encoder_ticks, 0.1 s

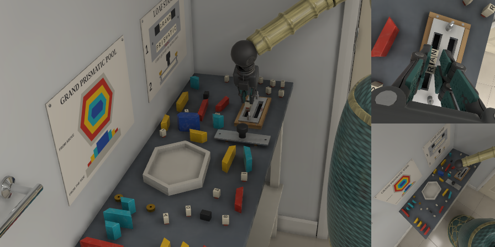R joints 128 40 46 118 -92 -79 -45, 688 -255 927, 20 -38 -90, -91 -42 -2, 17. Torso joints 560. Base. Camera -259 1017 1791, 60 -60 -52, -73 -68 -5
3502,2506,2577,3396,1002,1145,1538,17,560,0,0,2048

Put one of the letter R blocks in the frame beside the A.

3498,2506,2573,3396,997,1150,1541,13,560,0,0,2048
